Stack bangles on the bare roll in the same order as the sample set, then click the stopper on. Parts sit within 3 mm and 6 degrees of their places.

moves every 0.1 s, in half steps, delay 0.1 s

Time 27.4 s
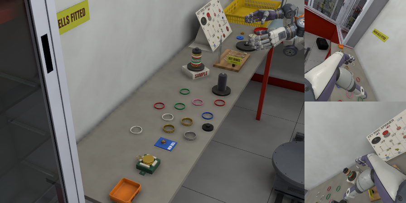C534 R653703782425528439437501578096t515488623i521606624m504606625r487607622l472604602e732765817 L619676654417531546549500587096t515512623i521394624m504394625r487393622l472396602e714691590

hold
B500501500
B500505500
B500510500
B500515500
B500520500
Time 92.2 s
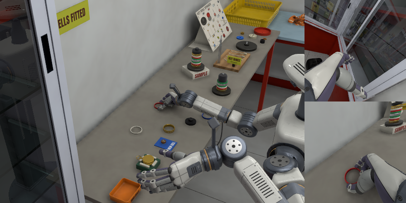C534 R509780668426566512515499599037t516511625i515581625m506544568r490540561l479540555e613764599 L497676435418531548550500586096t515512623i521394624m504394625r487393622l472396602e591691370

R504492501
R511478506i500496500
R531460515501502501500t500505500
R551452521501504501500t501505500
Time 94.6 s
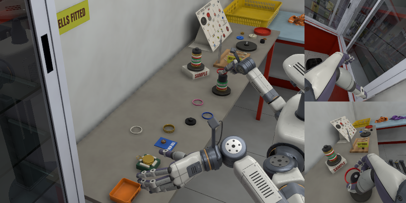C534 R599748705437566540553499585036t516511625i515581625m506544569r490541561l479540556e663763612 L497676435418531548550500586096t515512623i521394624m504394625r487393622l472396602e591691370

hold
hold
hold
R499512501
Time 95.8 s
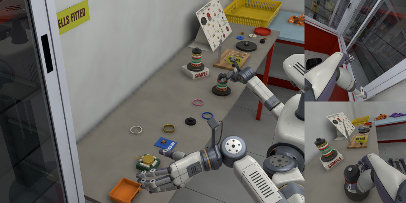C534 R600761706437566541554499584037t516511625i515582625m506544569r490541561l479540556e665767607 L497676435418532548550500586096t515512623i521394624m504394625r487393622l472396602e591691370

R501502499t500495500i500505500
Rt499493500i500507500m500500502r500500502l500500502
Rt499495500m500500504
Rm500500504r500500502
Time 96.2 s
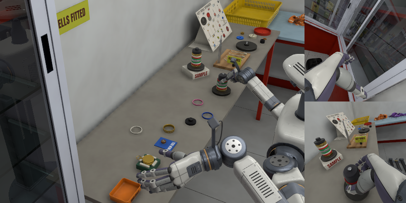C534 R600762705437566541554499584046t516505625i515588625m506544570r490541563l479540557e665767607 L497676435418531548550500586096t515512623i521394624m504394625r487393622l472396602e591691370

Rm500500503r500500502l500500502
R503498497r500500502
R517492486r500500502
R533486468
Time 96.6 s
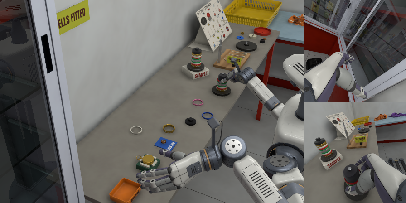C534 R600761705437566541554499584048t515503625i515590625m506544574r490541565l478540559e665768607 L497676435418532548550500586096t515512623i521394624m504394625r487393622l472396602e591691370

R535482438500496500500
R527482413500492500500
R499490401500490500500e536520457
R468498400500488500500e518518464
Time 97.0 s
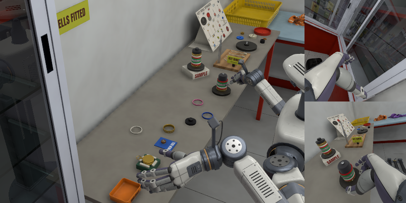C534 R607758691436566539551499586048t515503625i515590625m506544574r490541566l478540559e673771600 L497676435418531548550500586096t515512623i521394624m504394625r487393622l472396602e591691370

R442506406499486499500e498518472
R430508412499484499500e485518478
R422508419500482500500e478516485
R418508423499482501500e470514490
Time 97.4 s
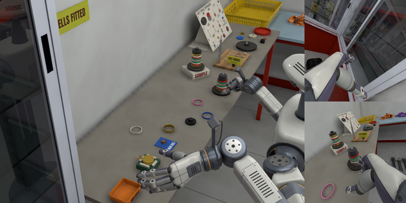C534 R594759671433566532542498591048t515503625i515590625m506544574r490541566l478540559e674775594 L497676435418532548550500587096t515512623i521394624m504394625r487393622l472396602e591691370

R416508428499482501500e463512494
R412508429500482500500e459512495
R409508432500482500500e453510498
R408506436500480500500e449508499
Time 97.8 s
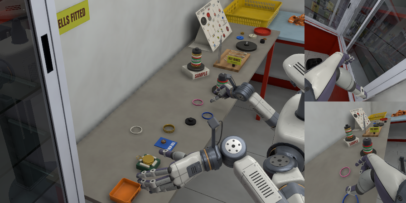C534 R576760655429566524530498595048t515503625i515590625m506544574r490541566l478540559e666778592 L497676435418532548550500587096t515512623i521394624m504394625r487393622l472396602e591691370

R408508439500480500500e446508499
R408508442500480500500e445506498
R405508442499480501500e441504496
R403508443499480501500e436502495
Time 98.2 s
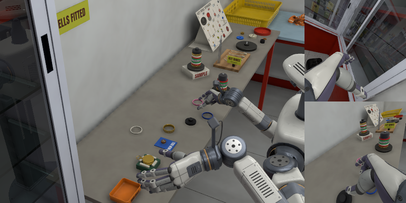C534 R557762642426566513516498599048t515503625i515590625m506544574r490541566l478540559e655779592 L497676435418532548550500587096t515512623i521394624m504394625r487393622l472396602e591691370

R402508444500480500500e435500493
R403508449500482500500e435496493
R400508451500482500500e432494493
R399508453500482500500e429490493
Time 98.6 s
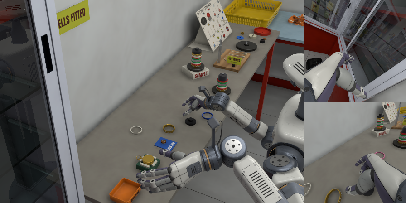C534 R536764630425566503503499600048t515503625i515590625m506544574r490541566l478540559e641779590 L497676435418532548550500587096t515512623i521394624m504394625r487393622l472396602e591691370

R398506457500484500500e428486492
R393506461500484500500
R393508470500484500500e427476496
R392508474499484501500e432462516
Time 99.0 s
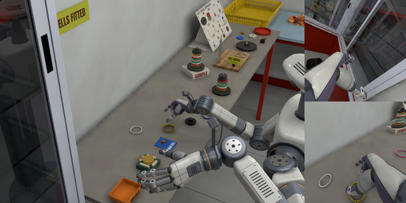C534 R513765621426567494491499600048t515503625i515590625m506544574r490541566l478540559e625776589 L497676435418532548550500587096t515512623i521394624m504394625r487393622l472396602e591691370

R394512477499488501500e437452530
R399518481500490500500e440448527
R420528486500492500500e453458520
R444530490e469470511
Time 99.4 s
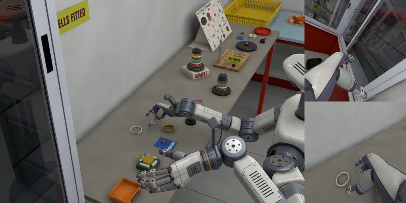C534 R491768616427567487482499598048t515503625i515590625m506544574r490541566l478540559e611767593 L497676435418532548550500587096t515512623i521394624m504394625r487393622l472396602e591691370

R475520497
R492506500
hold
R501500501
